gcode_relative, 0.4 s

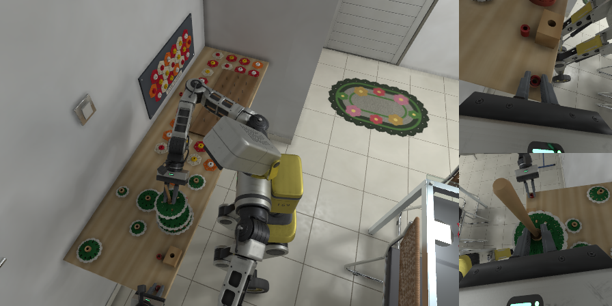R 359 86 236, 9 70 -71, 99 -13 1, 22. L 382 359 18, -12 -70 -71, -98 17 -1, 21. Base. Camera 127 577 1288, 2 -57 -82, -100 -7 3

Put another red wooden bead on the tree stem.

T1 G91 G1 X0.3 Y0.3 Z-54.1 A0.0 B0.0 C0.0 S21.6
T2 G91 G1 X0.0 Y0.0 Z0.0 A0.0 B0.0 C0.0 S17.7
